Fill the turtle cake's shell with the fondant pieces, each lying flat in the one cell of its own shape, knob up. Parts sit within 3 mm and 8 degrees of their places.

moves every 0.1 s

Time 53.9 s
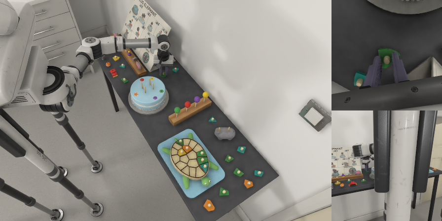C555 R492759498500600500400500504021e406691476

R500499500500500500479
hold
R500500500
hold
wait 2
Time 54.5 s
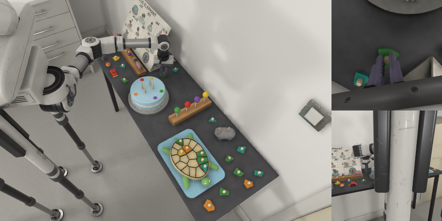C555 R492759498500600500400500504011e406691476

R500495500
R501488497
R506478486500498500500
R512472471500496500500
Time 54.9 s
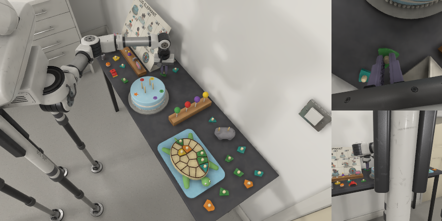C555 R494753495500600500400500503011e406689477

R518466456500495500500
R520464447500494500500
R521463442500492500500
R521466440499490501500e525488495
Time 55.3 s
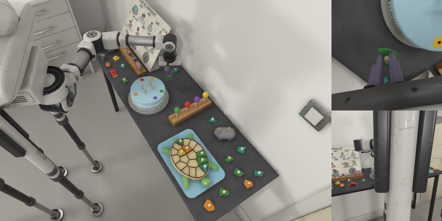C555 R502738474500600500400500493011e411682476

R521468438499489501500
R520471436499489500500
R518474435500489500500
R518476434500488500500
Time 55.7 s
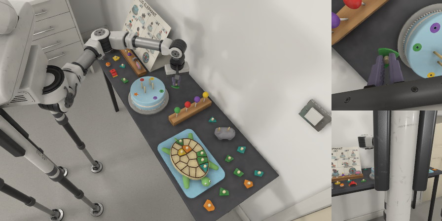C555 R510727448500600500403500477011e422677473

R518482432500487501500
R518487431499487500500
R517494430499487500500
R517500430500487500500e542502474
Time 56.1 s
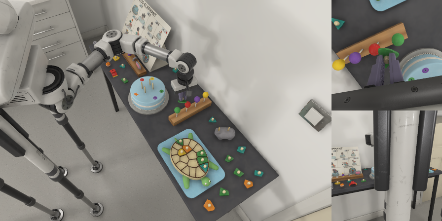C555 R517722420500600500409500460011e438673466

R517507429500487500500
R517511429500487500500
R516513431500487500500
R515516431500488500500
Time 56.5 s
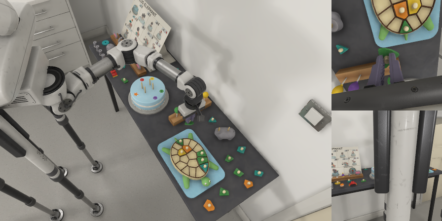C555 R524727392499600501417500444011e455675452

R515519432499489500500
R515521432499489499500
R515523433500490499500
R515525435500491499500e528514450
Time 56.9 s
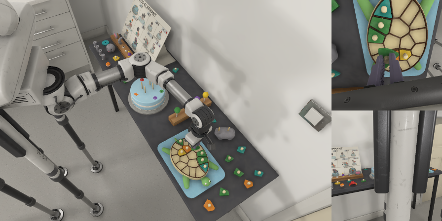C555 R531736364500600500426500432011e470678434

R513525440500492500500e523516451
R511525448499494500500
R509521462500496499500
R506516476500497499500
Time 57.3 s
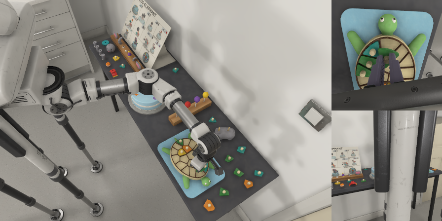C555 R535745345500600501432500427011e478683416

R503509489
hold
hold
hold
